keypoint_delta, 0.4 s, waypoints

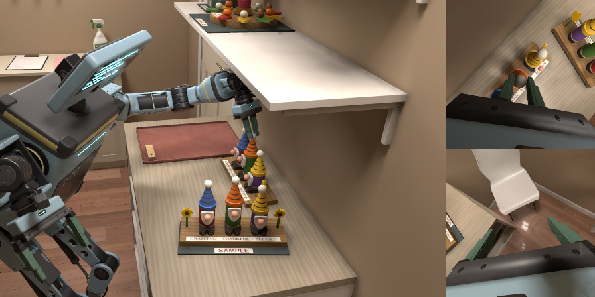R -312 653 689, 50 82 -28, -48 0 -88, 110. L 147 709 1435, 30 91 -30, -70 -1 -71, 25. Base. Camera 920, 2 48 88, 100 -5 0

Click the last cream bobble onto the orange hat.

R500500500 L500500500493500493507500507 B500500500
